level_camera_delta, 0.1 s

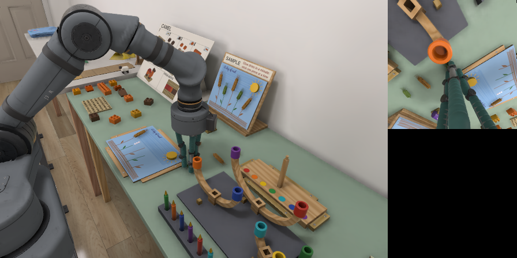R -9 522 603, 0 100 1, -75 0 -66, 21. Base. Camera 1276, 0 55 84, 100 -1 0

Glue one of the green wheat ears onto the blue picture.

R502501499500500499497 B500500500
